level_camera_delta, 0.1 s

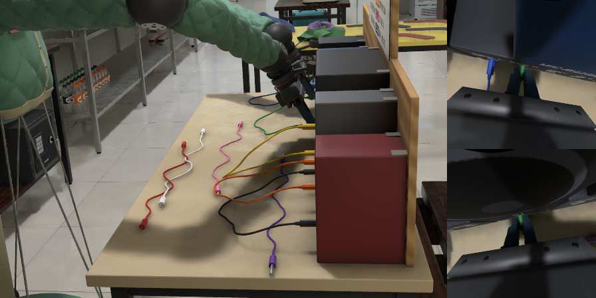R 204 507 1672, 48 87 -6, -14 1 -99, 11. L 244 507 1959, 47 88 -7, -15 0 -99, 11. Base. Camera 567, -2 32 95, 100 7 0

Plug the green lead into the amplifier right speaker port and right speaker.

R500501499500500500511 L501501499500500500515 B500500500
